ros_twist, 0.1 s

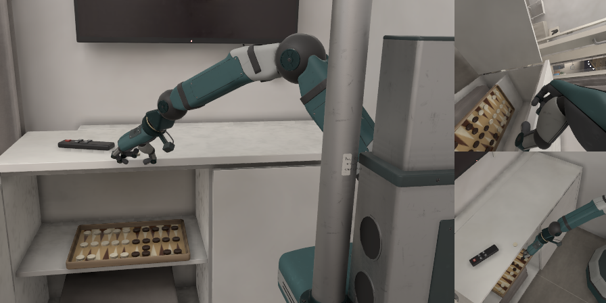R 554 485 729, 53 -8 -84, 15 99 0, 24, tips 16 20 106, 16 74 108, 6 43 74. Camera -657 448 1091, 95 -17 -26, -17 -98 1

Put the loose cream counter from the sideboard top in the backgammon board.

twist: {linear: {x: 0.187, y: 0.000, z: 0.085}, angular: {x: 0.01, y: -0.01, z: -0.19}}
gripper: {position: 0.024}
thumb: {thumb_x: 0.000, thumb_y: 0.000, thumb_z: 0.000}
index: {index_x: 0.000, index_y: 0.000, index_z: 0.000}
middle: {middle_x: 0.000, middle_y: 0.000, middle_z: 0.000}
